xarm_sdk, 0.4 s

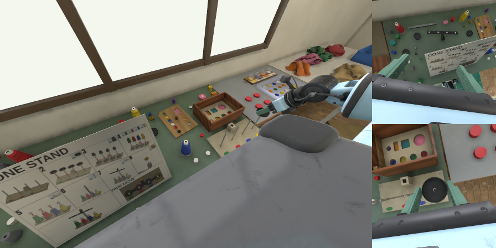R 336 -578 955, 50 -1 -87, 0 -100 1, 57. L 416 343 1226, 46 -22 -86, -43 -90 0, 110. Base. Head -30 50. Camera 150 -39 1367, 56 -32 -77, -50 -87 0
right.set_servo_cartesian([335.7, -578.3, 954.8, 179.5, -29.8, 0.0])
right.set_gripper_position(444)
left.set_servo_cartesian([416.0, 343.3, 1226.2, -179.9, -30.4, -25.6])
left.set_gripper_position(850)
base.move(0.0, 0.0, 0.0)
head.move(-30.1, 50.0)

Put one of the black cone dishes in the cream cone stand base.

right.set_servo_cartesian([334.7, -577.8, 947.0, 179.6, -29.8, 0.0])
right.set_gripper_position(369)
left.set_servo_cartesian([415.9, 343.3, 1226.1, -179.9, -30.4, -25.6])
base.move(-0.1, -0.1, 0.0)
